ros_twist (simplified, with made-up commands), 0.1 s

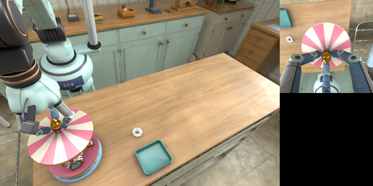R 559 -34 216, 0 0 -100, -55 -83 1, 31, tips 0 -23 146, 20 11 146, -21 12 147. Base. Camera 842 59 548, -62 33 -71, 45 89 3

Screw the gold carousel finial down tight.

twist: {linear: {x: 0.000, y: 0.000, z: 0.000}, angular: {x: 0.00, y: 0.00, z: 2.09}}
gripper: {position: 0.031}
thumb: {thumb_x: 0.000, thumb_y: 0.000, thumb_z: 0.000}
index: {index_x: 0.000, index_y: 0.000, index_z: 0.000}
middle: {middle_x: 0.000, middle_y: 0.000, middle_z: 0.000}
cmd_vel: {linear: {x: 0.000, y: 0.000}, angular: {z: 0.00}}
